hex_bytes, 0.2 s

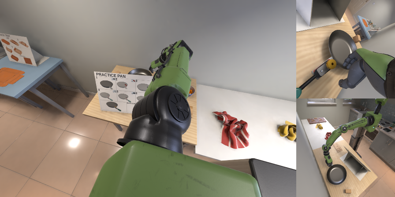R 71 597 711, 12 94 33, -99 13 -1, 45, tips 15 17 124, 24 77 126, 7 77 125, -10 40 66. Base. Head -74 56. Camera 698, 0 83 56, 100 0 0

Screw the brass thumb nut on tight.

8B780A7587127FF5C389F800800800800800800800800800800800800800800800800800
